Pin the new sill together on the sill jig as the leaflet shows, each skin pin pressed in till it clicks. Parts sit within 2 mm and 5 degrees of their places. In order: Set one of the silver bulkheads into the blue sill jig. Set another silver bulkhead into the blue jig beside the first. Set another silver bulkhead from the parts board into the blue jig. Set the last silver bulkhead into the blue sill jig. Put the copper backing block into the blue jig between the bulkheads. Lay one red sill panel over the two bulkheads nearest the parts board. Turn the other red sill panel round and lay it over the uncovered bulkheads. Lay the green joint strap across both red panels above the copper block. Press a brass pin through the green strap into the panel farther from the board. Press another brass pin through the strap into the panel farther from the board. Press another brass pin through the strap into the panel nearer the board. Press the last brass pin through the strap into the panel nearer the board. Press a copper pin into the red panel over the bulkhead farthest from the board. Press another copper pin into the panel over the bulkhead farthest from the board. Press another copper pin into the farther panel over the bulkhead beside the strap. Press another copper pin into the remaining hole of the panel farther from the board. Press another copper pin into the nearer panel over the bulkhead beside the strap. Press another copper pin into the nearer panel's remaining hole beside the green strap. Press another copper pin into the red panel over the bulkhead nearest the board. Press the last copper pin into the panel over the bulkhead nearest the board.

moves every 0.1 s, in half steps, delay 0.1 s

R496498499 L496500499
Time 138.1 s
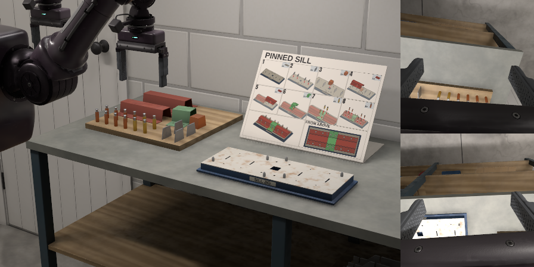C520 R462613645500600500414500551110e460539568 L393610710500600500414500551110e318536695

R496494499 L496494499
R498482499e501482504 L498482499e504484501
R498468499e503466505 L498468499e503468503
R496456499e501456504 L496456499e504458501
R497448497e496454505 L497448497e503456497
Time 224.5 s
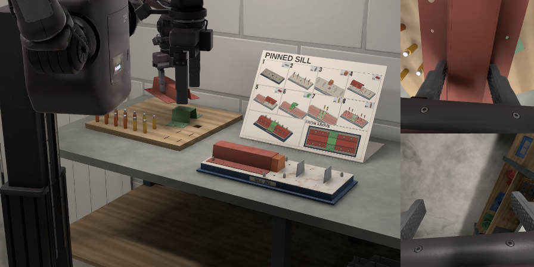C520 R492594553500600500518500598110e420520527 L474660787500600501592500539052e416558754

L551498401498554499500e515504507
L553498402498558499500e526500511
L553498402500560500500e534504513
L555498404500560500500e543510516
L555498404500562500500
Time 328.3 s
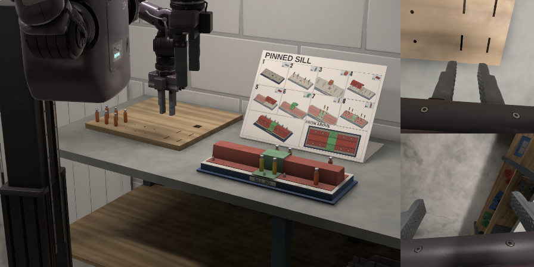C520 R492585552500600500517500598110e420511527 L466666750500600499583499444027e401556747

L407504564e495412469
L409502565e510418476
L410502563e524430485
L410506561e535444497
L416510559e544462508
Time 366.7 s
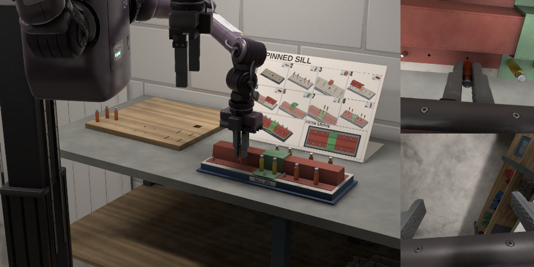C520 R492585552500600500517500598110e420512527 L525676679500600500584500445011e494584742

L497508501
L498510499
L498514499
L498516499
L497518501
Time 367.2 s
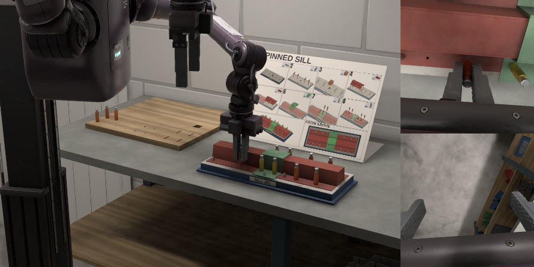C520 R492585552500600500517500598110e420512527 L525679679500600500584500445011e494585741

L497520501
L497520501
L497520501
L497518501
hold
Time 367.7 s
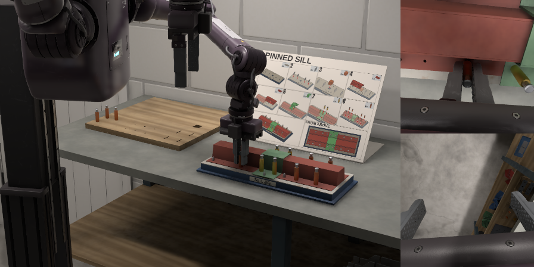C520 R492585552500600500517500598110e420511527 L525681679501600500584500445011e495586741

L497512501
L497504501
L497500501
L497496501
hold
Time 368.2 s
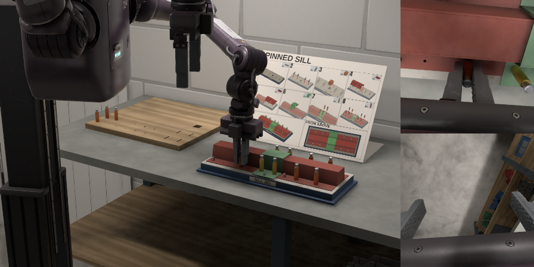C520 R493586552500600500518500598110e420512527 L525681679500600500584500445011e494586741

hold
L497496501500500500516
hold
hold
hold
hold
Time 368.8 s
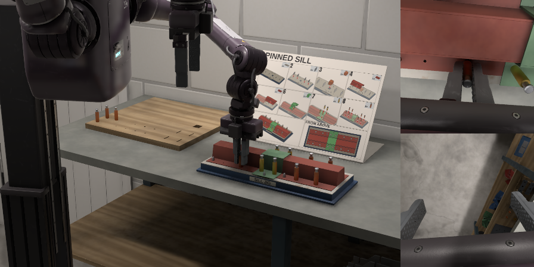C520 R492585552500600500518500598110e419512527 L525681679500600500584500445018e494585741

hold
L498498499
hold
hold
hold
L497476501
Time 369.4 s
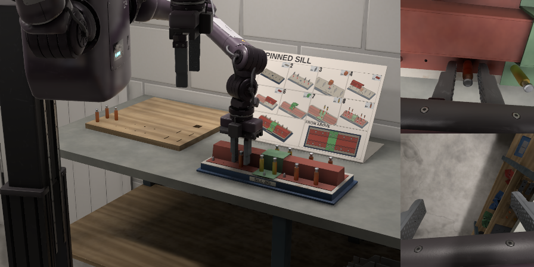C520 R492585552500600500517500598110e420512527 L525680679500600500584500445027e494585741

L497450501
L494430504e501460509
L485426514e495448515
L470446532e474456529
L453472552
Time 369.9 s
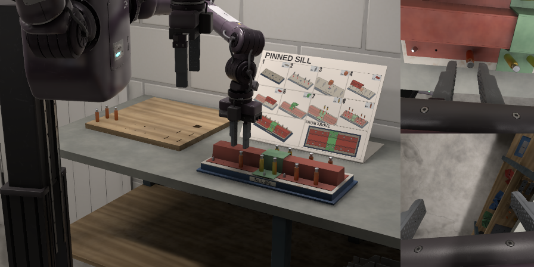C520 R492585552500600500517500598110e420511527 L523665681500600500584499445027e491575746

L437490570
L429500582
L425504587
L426504585
L426502583500502500500
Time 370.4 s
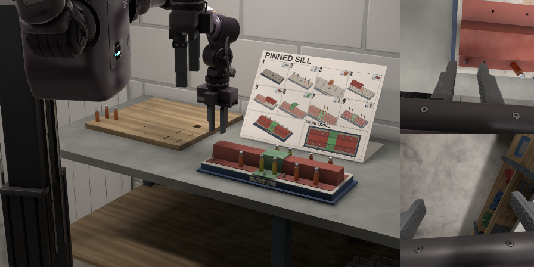C520 R492585552500600500517500598110e420511527 L505664702500600500584500445027e462569760

L426502583
L426504583
L426502583e377460489
L426502585e379462477
L426502585e393462467
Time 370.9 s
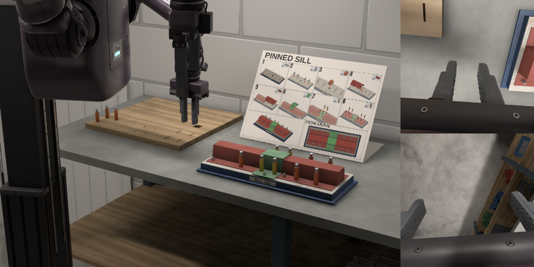C520 R492585552500600500517500598110e420512527 L485665725500600499583500445027e426558759

L426502585e406460461
L426504583e419462459
L426504583502502501500e433466459
L426502583e447466462
L426502583e476450469
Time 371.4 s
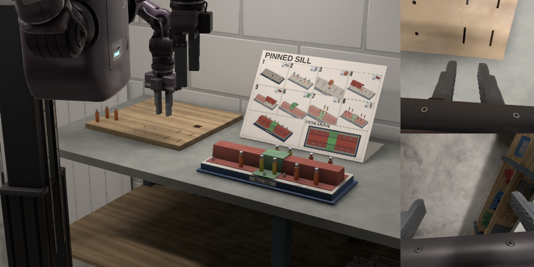C520 R492585552500600500517500598110e420511527 L464666748500600500583500444027e406548747

L425502583e509434480
L426502583e531434489
L428504586e542448499
L428504584e551460506
L426502583501502498500e541478509
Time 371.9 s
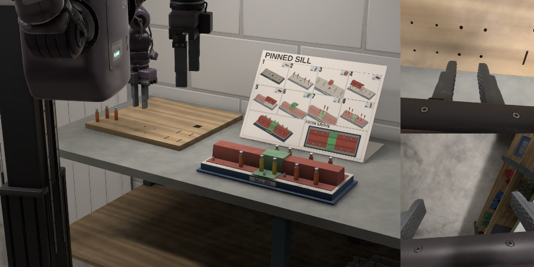C520 R492585552500600500517500598110e420511527 L444667772500600500583500444027e414533746

L427502581
L431504576
L444510562
L458516545
L477520526
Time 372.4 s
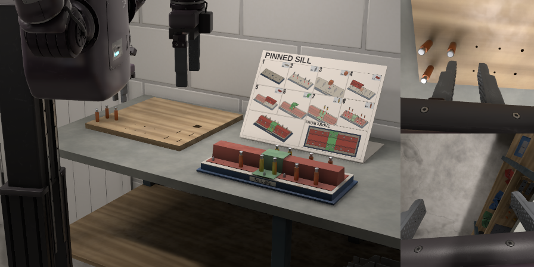C520 R492585552500600500517500598110e420511527 L426669792501600500582499443027e417537749

L490522511
hold
L499502497
hold
hold
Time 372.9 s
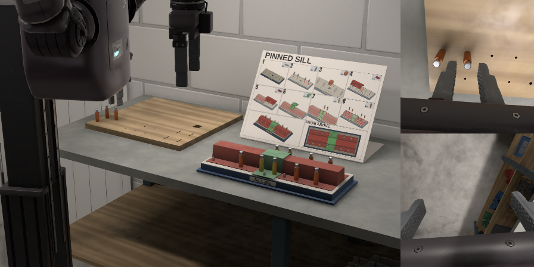C520 R492585552500600500517500598110e420511527 L424673795500600500582500443027e417540751

hold
hold
L499500497
hold
hold
L497498497
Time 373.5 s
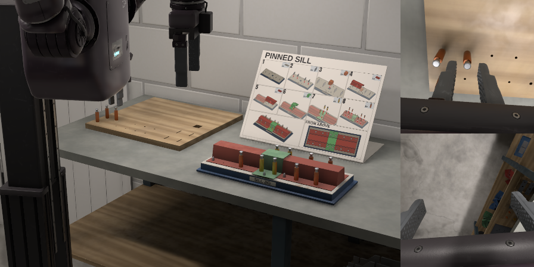C520 R492585552500600500517500598110e420511527 L424673794500600500583500443027e417540751

hold
hold
L498514499
L499530497
L499540497
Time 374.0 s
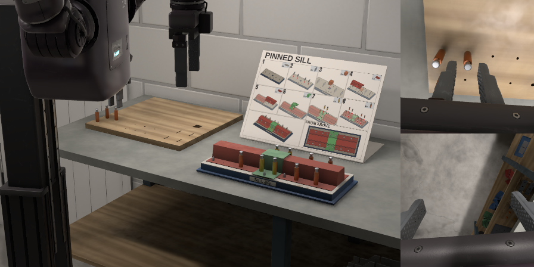C520 R492585552500600500517500598110e420511527 L423676794500600500583500444027e418542752

L499542497
L498532499
L498518499
hold
L499500497
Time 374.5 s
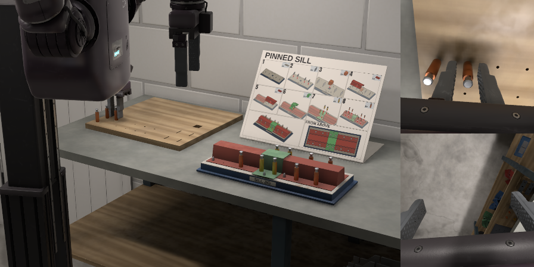C520 R492585552500600500517500598110e420511527 L424684794500600500582500443027e419548754

L499498497500500500473
hold
hold
hold
hold
hold
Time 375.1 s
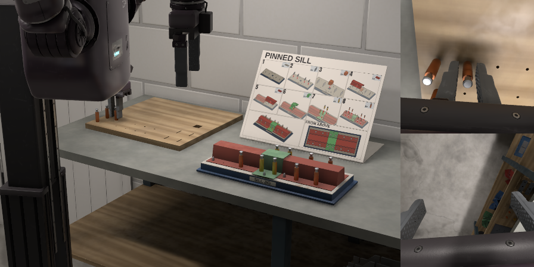C520 R492585552500600500517500598110e420511527 L424684794500600500583500443012e419548754

hold
hold
L498484499
L499468497e491476489
L506458489e489468484
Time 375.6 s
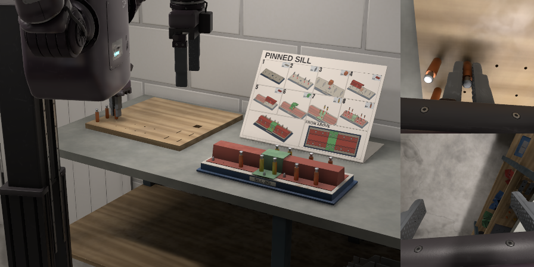C520 R492585553500600500517500598110e420511527 L424681794500600500583500444011e418546753

L519454481
L542462463
L563476443
L577488433
L581492427e505490497
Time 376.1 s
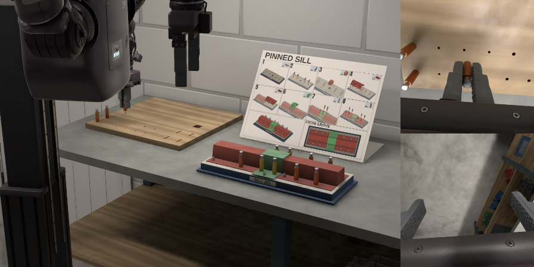C520 R492585552500600500518500598110e420511527 L437672783500600500582500443011e419537750

L581494426e504498501
L581496427e510506508
L581498427e517512512
L581498426500498500500e522518516
L581498427e527522519
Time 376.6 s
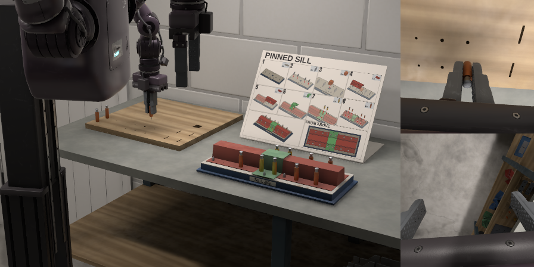C520 R492585552500600500517500598110e420511527 L461672763500600500583500444011e422538752

L581498427e535528522
L581498427e539534523
L581496427e544542525
L581496427
L581498427
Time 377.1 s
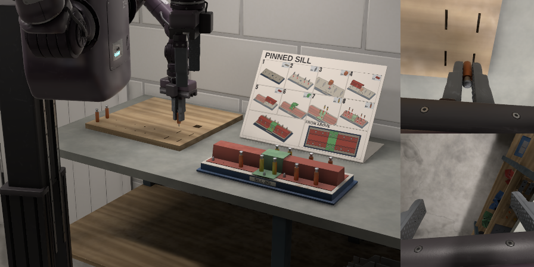C520 R492585552500600500517500598110e420511527 L484671744500600500583500444011e434548759

L581498427
L581496427
L581496427
L581496427501498498500
L581498427
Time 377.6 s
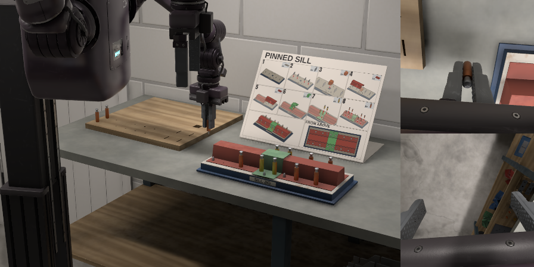C520 R492585552500600500517500598110e420511527 L508671724500600500583500445011e455565761

L579498427
L581498427
L578500429
L570504435
L558508445e566530460
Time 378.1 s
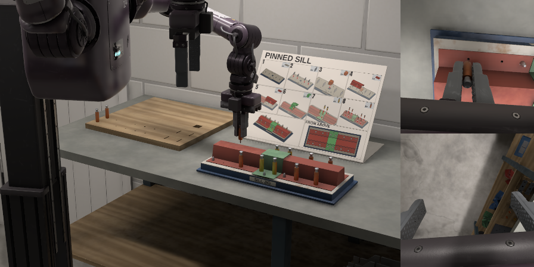C520 R492585552500600500517500598110e420511527 L530671705500600501584500445011e479580753

L542512461
L527514475
L513514487
L504512495
L499508497498500499500
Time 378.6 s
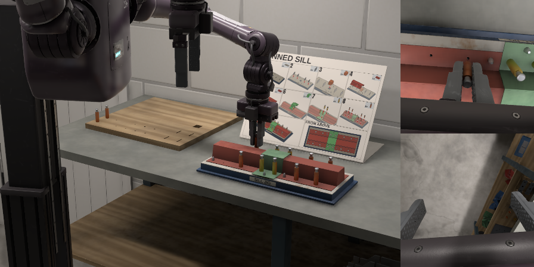C520 R492585552500600500517500598110e419512527 L538675699501600501583500445011e487584747

L498502499
hold
hold
L498502499
L498506499
L496508499
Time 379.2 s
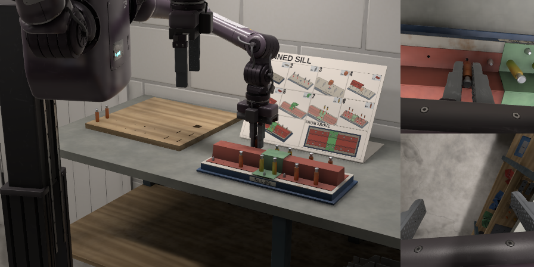C520 R492585552500600500517500598110e420512527 L538677698501600500583500445011e487585747

L498510499
L498514499
L498516499
L498518499
L498522499
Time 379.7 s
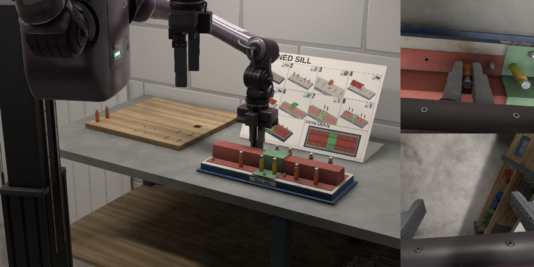C520 R492585552500600500517500598110e420511527 L538679698501600500584500445011e487586746

L498524499
L498526499
L498528499
L498522499
L497512501
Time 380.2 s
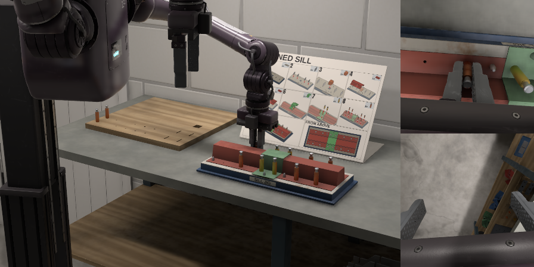C520 R492586552500600500517500598110e420511527 L538681698501600501584500445011e488586746

L497506501
L498500499
L498496499
hold
hold
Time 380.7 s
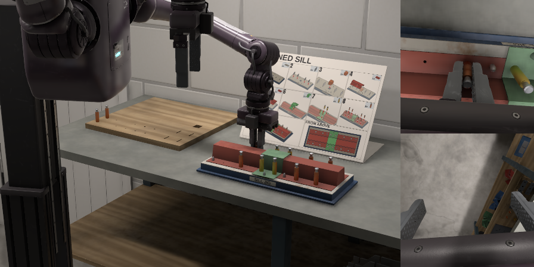C520 R493585552500600500518500598110e420512527 L538681698500600500583500445011e488586746

hold
hold
L498496499500500500516
hold
hold
hold
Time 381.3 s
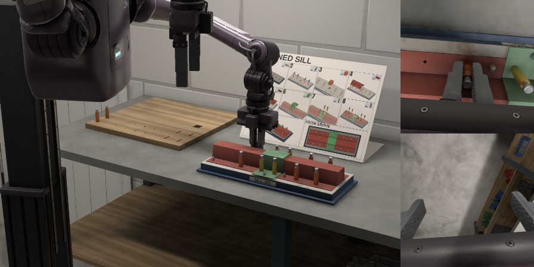C520 R492585552500600500517500598110e419512527 L538680698500600500584500445025e488586746

hold
hold
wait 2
L496476499
L496452501
L494432504
